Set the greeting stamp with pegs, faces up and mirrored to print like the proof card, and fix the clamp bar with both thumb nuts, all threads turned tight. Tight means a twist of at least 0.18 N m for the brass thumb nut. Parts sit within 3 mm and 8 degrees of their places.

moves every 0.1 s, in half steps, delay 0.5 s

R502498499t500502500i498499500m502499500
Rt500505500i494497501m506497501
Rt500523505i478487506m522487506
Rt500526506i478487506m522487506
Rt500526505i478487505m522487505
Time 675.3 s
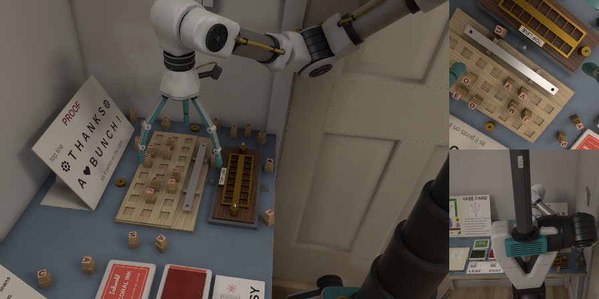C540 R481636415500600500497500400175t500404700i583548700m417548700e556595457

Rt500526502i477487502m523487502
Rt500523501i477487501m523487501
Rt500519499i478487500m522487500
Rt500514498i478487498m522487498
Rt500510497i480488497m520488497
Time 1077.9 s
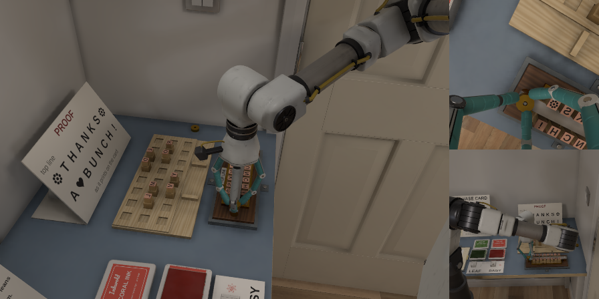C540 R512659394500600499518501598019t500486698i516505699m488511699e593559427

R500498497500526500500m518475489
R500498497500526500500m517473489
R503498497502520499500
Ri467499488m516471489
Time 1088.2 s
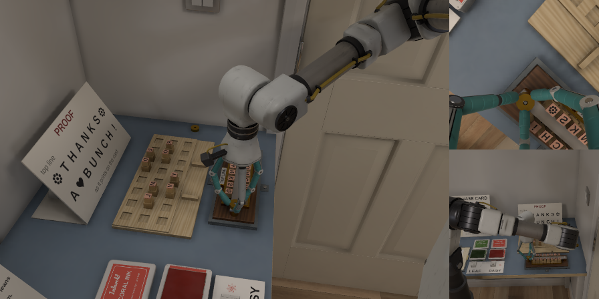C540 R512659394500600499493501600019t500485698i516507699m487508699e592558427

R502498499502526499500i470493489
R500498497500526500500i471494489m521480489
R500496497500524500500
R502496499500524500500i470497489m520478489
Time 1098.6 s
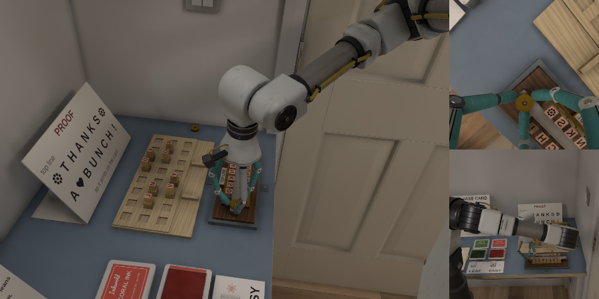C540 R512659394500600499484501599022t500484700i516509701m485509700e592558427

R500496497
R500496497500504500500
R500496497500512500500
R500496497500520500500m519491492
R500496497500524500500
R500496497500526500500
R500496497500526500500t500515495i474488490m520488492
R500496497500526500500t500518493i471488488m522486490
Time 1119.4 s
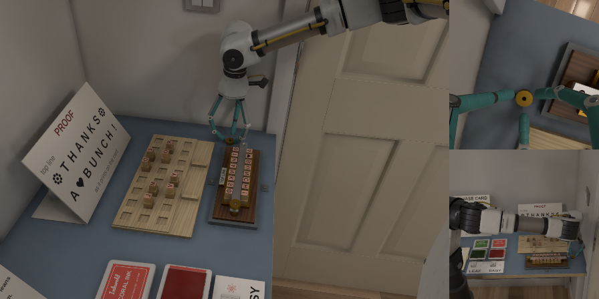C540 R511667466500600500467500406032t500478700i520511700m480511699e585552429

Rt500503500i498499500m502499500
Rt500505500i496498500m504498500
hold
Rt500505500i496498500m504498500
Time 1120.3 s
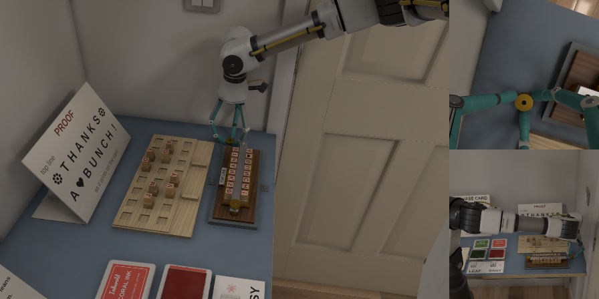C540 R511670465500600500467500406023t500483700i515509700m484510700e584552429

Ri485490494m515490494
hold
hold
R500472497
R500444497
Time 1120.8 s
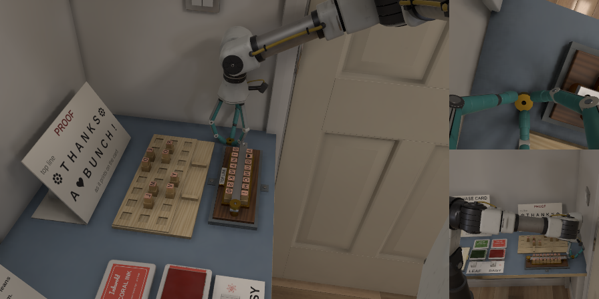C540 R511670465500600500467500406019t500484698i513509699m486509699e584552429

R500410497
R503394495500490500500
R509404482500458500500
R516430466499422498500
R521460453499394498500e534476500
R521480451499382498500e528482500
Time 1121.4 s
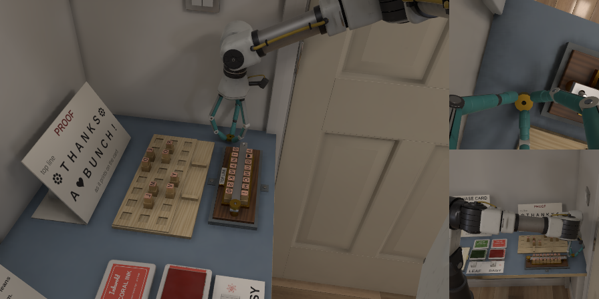C540 R511663465500600500467500406020t500484698i513508699m486509699e587549430

R523492449499380498500e527488498
R523498449497378497500e526492496
R523502449496378498500e523494496
R522508452497384500500e519496497
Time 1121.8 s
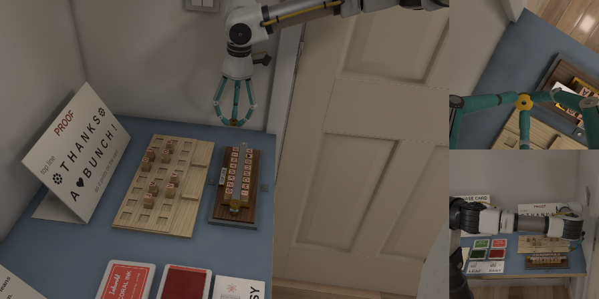C540 R513649461500600500505500400019t500484698i513508699m486509699e594543430

R519518460497408500500t500512496i485489494m515489494
R512524471500436500500
R507520484500466500500
hold
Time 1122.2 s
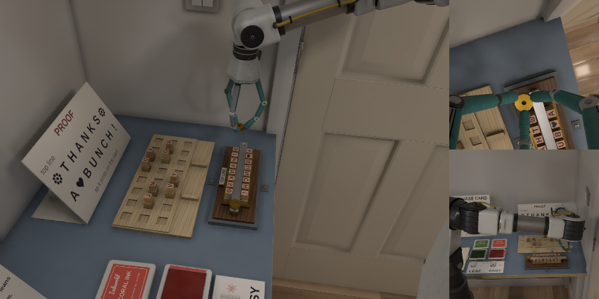C540 R516649454501600500564499423019t500484698i513508699m486509699e598542430

R502500496500496500500
hold
R500498497
R499500498
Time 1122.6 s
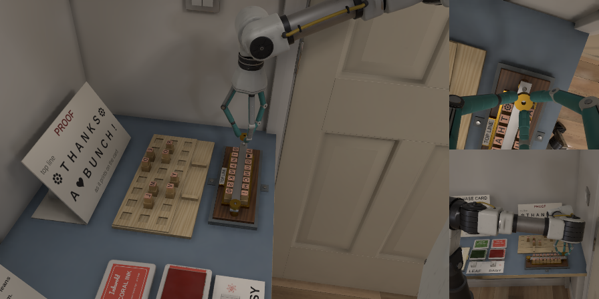C540 R519652448501600500594498466019t500484698i513508699m486508699e600541430

R500504506
R500510513501500502500i486488494
R500514513
R501516507
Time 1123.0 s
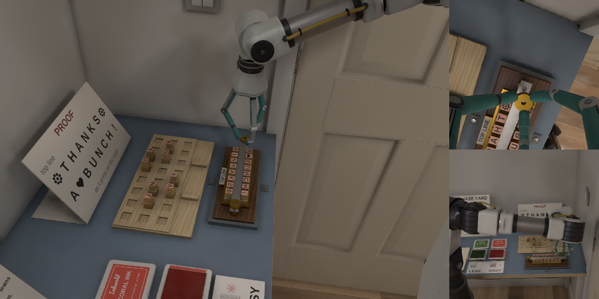C540 R520653447501600500595498470019t500484698i513508699m486508699e601542430

R501514502
R500512500
R500508497
R500502497500504500500
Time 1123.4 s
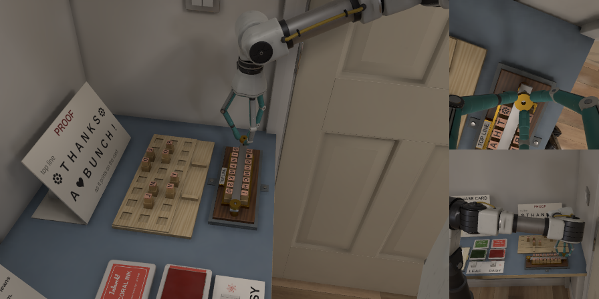C540 R519655449501600500595499470019t500484699i514508699m486508699e600542430

R500498497500522500500
R500498497500548500500
R500498497501582502500
R500498497501608502500m513488494
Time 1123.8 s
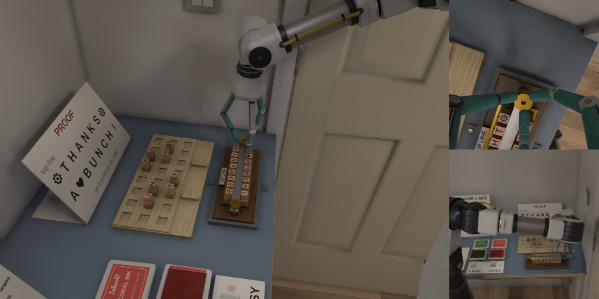C540 R519658450501600500595499470019t500484698i514507699m486508699e599543430

R500500497500624500500
R500500497500630500500i484490494e497504500
R500500497500630500500
R500498497500630500500
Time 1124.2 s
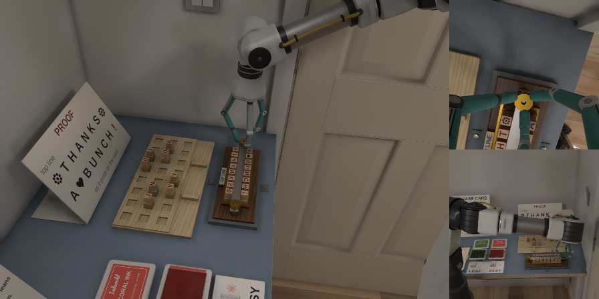C540 R519658450501600500585499447019t500484698i514507699m487509699e599544430

R500498497500632500500
R500500497500632500500e500502500
R500500497500632500500
R500498497500632500500
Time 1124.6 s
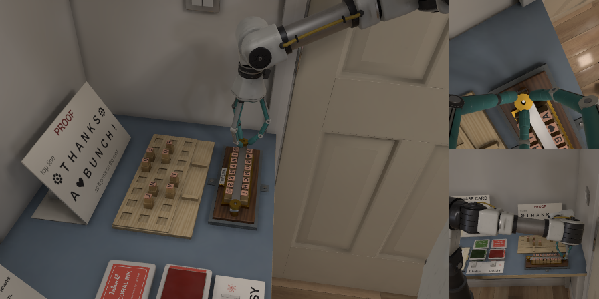C540 R519658450500600499534499406019t500483698i514507699m487508698e599545429

R502498499500632500500
R502500499500632500500i485491494m512488495
R500500497500632500500
R502500496500632500500e496502501
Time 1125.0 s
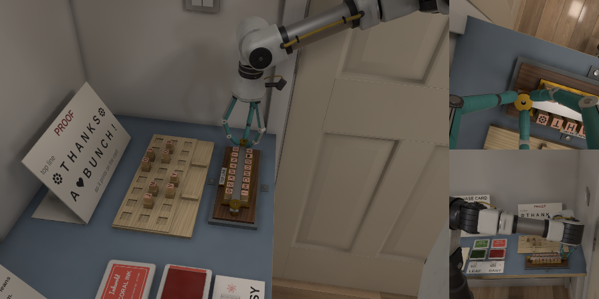C540 R519658450499600499448499415019t500483699i514507699m487508698e600545429

R500500497500630500500
R500498497500630500500
R502500496500632500500
R502500496500632500500
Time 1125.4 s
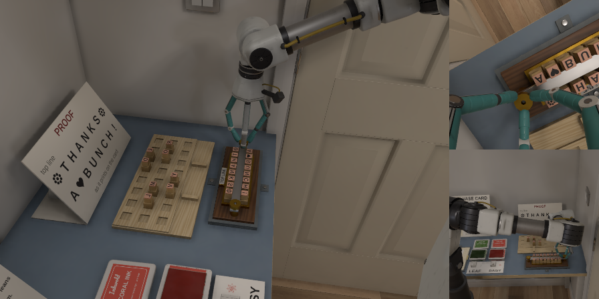C540 R519658450499600500405499469019t500483699i514507699m486508699e600546429

R500500497500632500500
R502500496500632500500t500513497i486489494m514488494e497502500
R502500496500632500500
R502500496500632500500
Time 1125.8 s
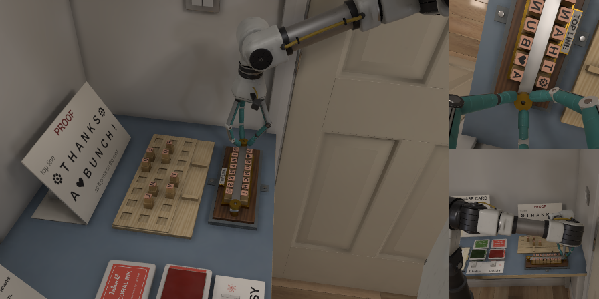C540 R519658450499600500416499555020t500483698i513508698m486508699e600546429

R502500496500630500500
R502500496500630500500
R500500497500632500500
R499500496500628500500e497506500
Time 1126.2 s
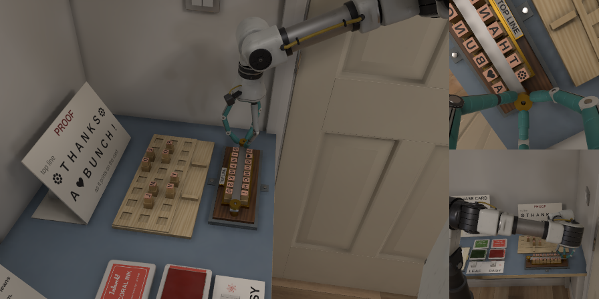C540 R519658450500600501481499598019t500483699i513507698m486508699e600547429

R499500496500610500500
R499500496502584499500
R499500496502550499500
hold
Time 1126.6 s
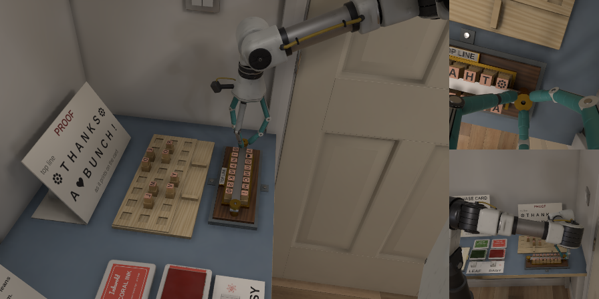C540 R519658450500600500557500582020t500483699i514507698m486508699e601548428

hold
hold
hold
Rt500507498i493495497m507494497
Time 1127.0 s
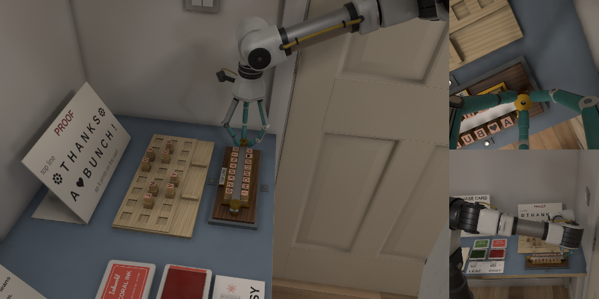C540 R519658450501600500591499542020t500483699i514507698m486508699e601548428

Rt500499500i500500501m500500501
Ri501500500m499500500
Rt500498500i501500500m499500500
Rt500498500i502501499m498500499
Rt500498500m498501500
Ri502501500m498501500
Rt500499500
R500494497500488500500t500499500
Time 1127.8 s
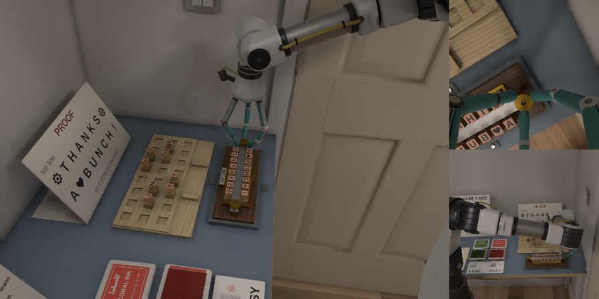C540 R519658450501600500593499536023t500482699i515508699m484509699e600549428

R502488499500466500500i501501500m499501500
R502486499498436501500i502501500
R500486497498404501500i501501500
R500490497498382501500i501501501e501490502
R500492497500370500500e497490503
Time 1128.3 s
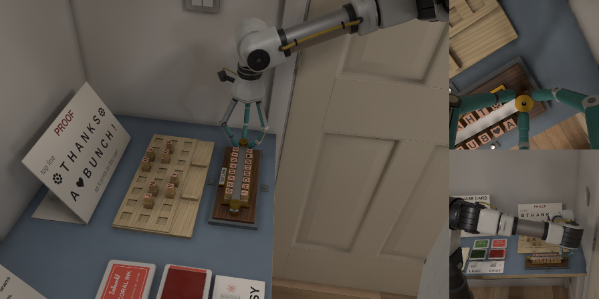C540 R519659450501600500593499537028t500479699i517509699m482510699e600549428

R503496497500366500500e497492503
R502496496500366500500
R500498497499366498500
R500496497499366498500
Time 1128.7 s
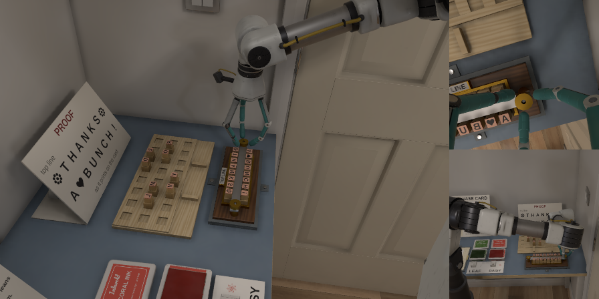C540 R519657450500600500576500565030t500479699i519510699m481511699e601548428

R500498497499366498500
R502498499498368501500
R503498497498368501500e497490503
R503496497500366500500
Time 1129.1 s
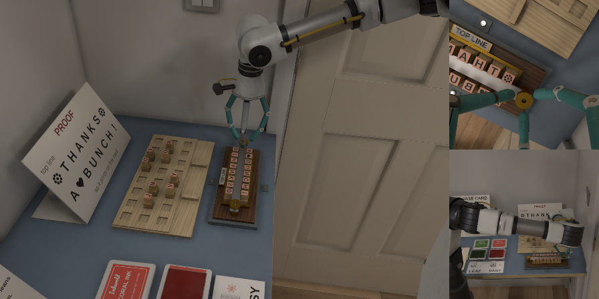C540 R519657450500600500506500600031t500479699i519511700m481511699e601546429

R500496497500366500500
R499496496500366500500
R500498497499366498500
R500496497500366500500
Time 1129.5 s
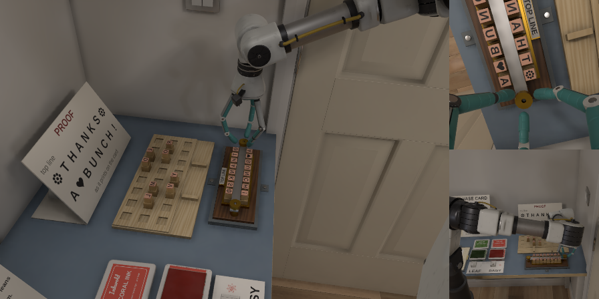C540 R519657450501600500425500566031t500479699i519511700m481511699e601546429

R500496497500366500500
R500496497500366500500
R500498497500366500500e494494502
R500498497500366500500
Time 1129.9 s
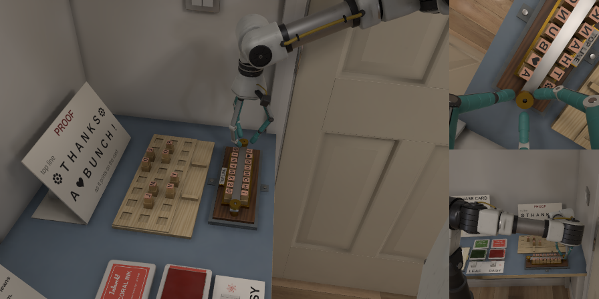C540 R519657450500600500400500501031t500479699i519511700m481511699e600545429

R500496497500368500500
R502496496500368500500
R502498496500366500500
R500498497500366500500
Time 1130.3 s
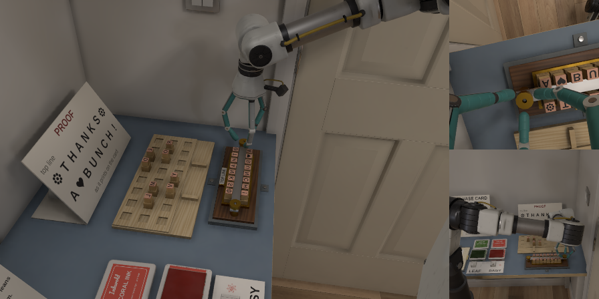C540 R519656450500600500431500428031t500479699i519511700m481511699e600545429

R500498497500366500500
R500496497500366500500e494492502
R500500497500378500500
R500506497500400500500
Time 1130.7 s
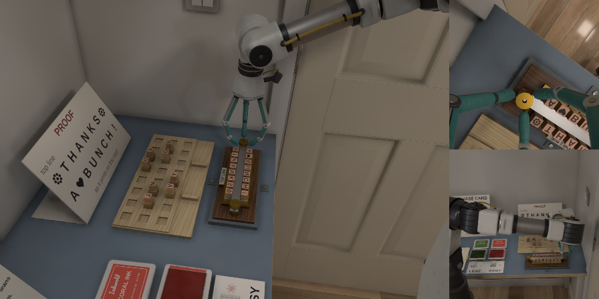C540 R519656450500600500505500400031t500479699i519511700m481511699e600544429

R502510496500432500500
R503506497500464500500
Rm499501501
hold
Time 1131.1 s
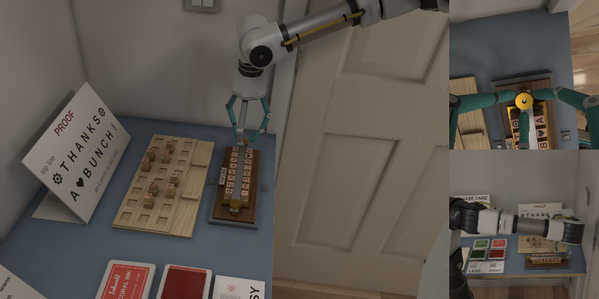C540 R519657450500600500576500435031t500479699i519511700m481511699e600544429

hold
Rm498503501
Rt500502500i497498500m501501501
R500498497t500505500i495497500m503499501
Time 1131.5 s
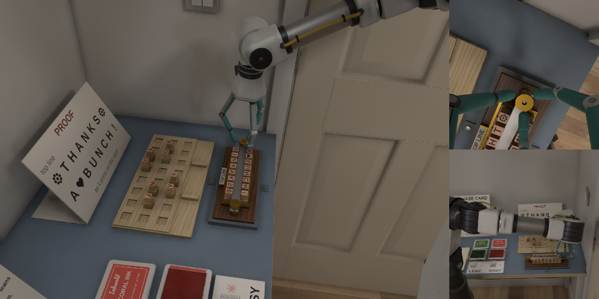C540 R519658450500600500597500478030t500479699i519511700m482510699e599543430

Rm503499501
Rt500505500i495497500m504497500
Rt500499500i499500500m501499500
Rt500504499i494497498m506496498
Rt500508497i489493495m511493495
Rt500511497i487492495m513492495
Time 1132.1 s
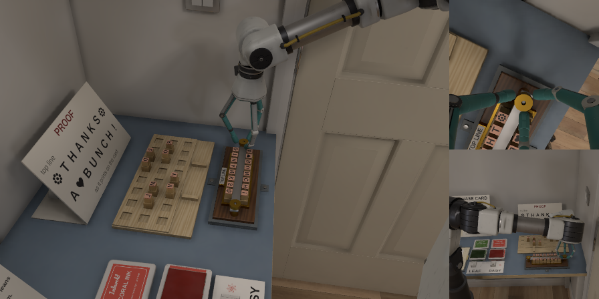C540 R519658450500600500598500479026t500481699i517510700m483510700e599543430

hold
Rt500509497
R500496497500504500500
R500496497500522500500
R502496496500548500500
R502496496500582500500
R500496497501610502500
R500496497500626500500
R500496497500632500500
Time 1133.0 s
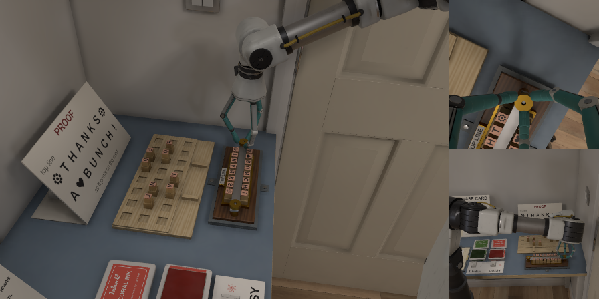C540 R519658450500600500597500477020t500484699i514508699m486509700e599544430

R500496497500634500500e500500500
R500496497502634499500i487494495m511491495
R500496497502634499500
R500496497502634499500
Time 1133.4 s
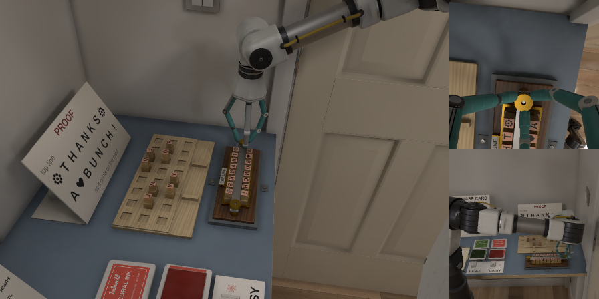C540 R519658450500600500574500433020t500484699i515508699m487509699e600544429

R500496497500634500500
R500496497500634500500
R500496497500634500500m510490496e500498500
R500496497500634500500
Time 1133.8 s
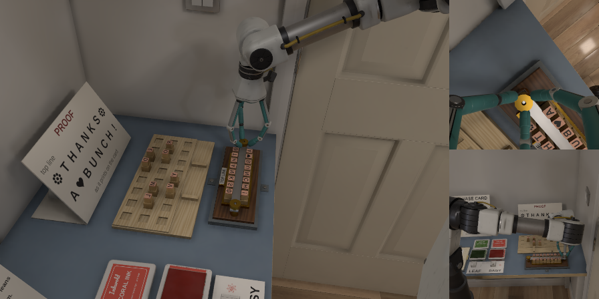C540 R519658450500600500512500401020t500484699i515508699m486509699e600545429

R500496497500634500500
R502496499502634499500
R502496499502634499500
R502496499502634499500
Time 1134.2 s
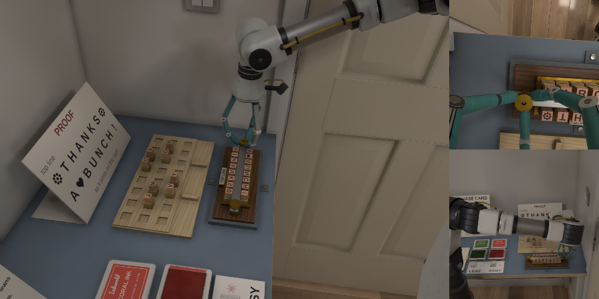C540 R519658450500600500436500423020t500484699i515508699m487509699e600546429

R502496499500634500500
R503496497500634500500e500500500
R502496496501634502500
R502496496500634500500
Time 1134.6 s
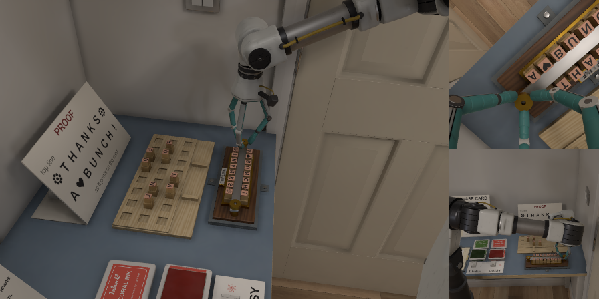C540 R519658450500600500400500504020t500484699i514508699m486508699e600546429

R502496496500634500500
R502496496500634500500
R502496496502634499500
R502496496502634499500e500500500
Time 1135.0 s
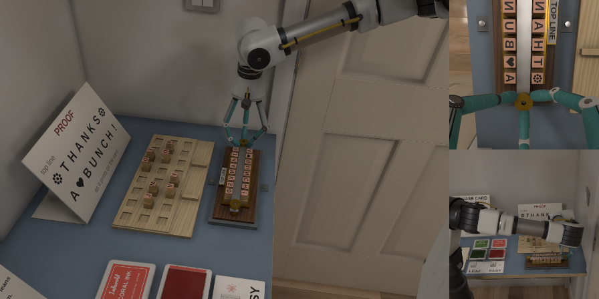C540 R519658450500600499434501575020t500483699i514508699m486508699e600547429

R502496496500634500500
R502496496500630500500
R502496496500612500500
R500496497500586500500
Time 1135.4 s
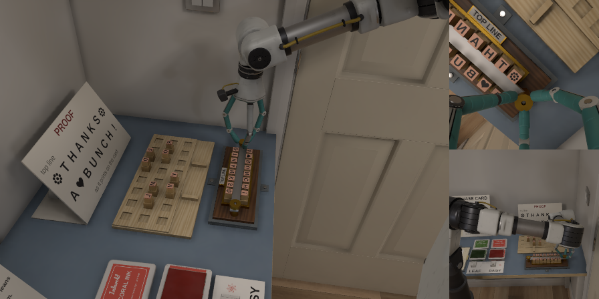C540 R519658450500600499499501600020t500483699i514508699m486508699e601548429

R499496496502552499500
hold
hold
R500496497501500502500
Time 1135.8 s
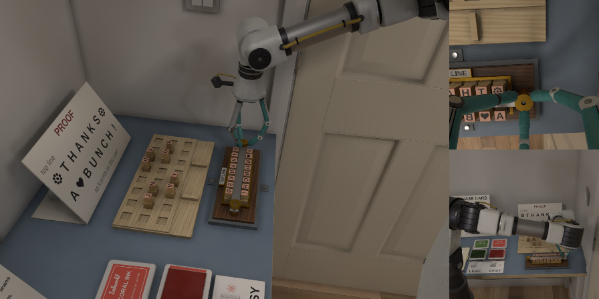C540 R519658450500600499578501562020t500483699i514508699m486508699e601548428

hold
hold
Rt500507498i490496497m508493497
Rt500502499i497498499m503497499
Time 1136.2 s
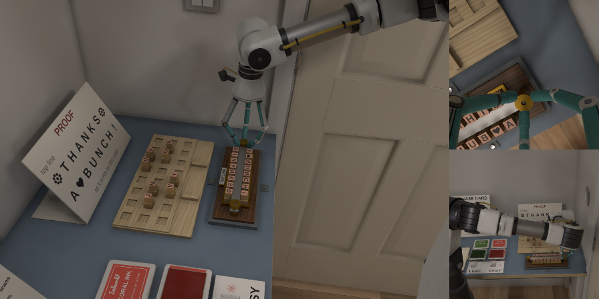C540 R519659450500600500593500536020t500483699i514508699m486508699e601549428

Rt500499500i501500500m499500500
Rt500499500i501500500m499501500
Rt500498500i501501500m498501500
Rt500498500i502501500m498501500
